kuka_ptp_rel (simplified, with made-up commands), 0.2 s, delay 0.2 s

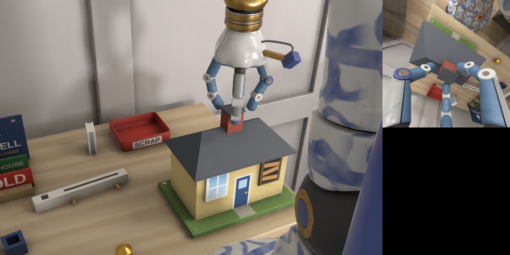R joints 26 9 5 118 -1 53 -102, 408 -130 198, 0 0 -100, 14 99 0, 49, tips 0 -33 147, 28 16 147, -28 16 147. Torso joints 528. Camera -135 331 597, 70 -47 -53, -55 -84 2

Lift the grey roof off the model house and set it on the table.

PTP_REL {A1 -0.02, A2 0.01, A3 0.01, A4 0.11, A5 -0.01, A6 -0.13, A7 0.03}
GRIP(31.2)
SET_thumb({thumb_x 0.0, thumb_y 3.8, thumb_z 0.0})
SET_index({index_x -3.3, index_y -1.9, index_z 0.0})
SET_middle({middle_x 3.3, middle_y -1.9, middle_z 0.0})
